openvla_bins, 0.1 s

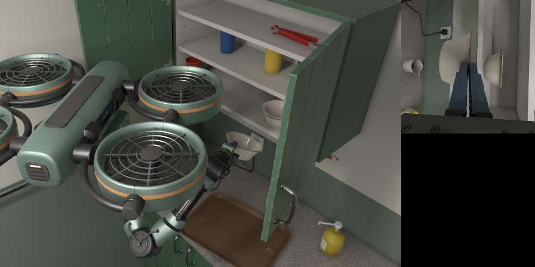R 117 42 1313, 32 -24 91, 33 -88 -35, 3. Camera 1320, 2 -82 -57

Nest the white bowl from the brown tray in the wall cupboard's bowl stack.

129 123 126 128 128 128 0
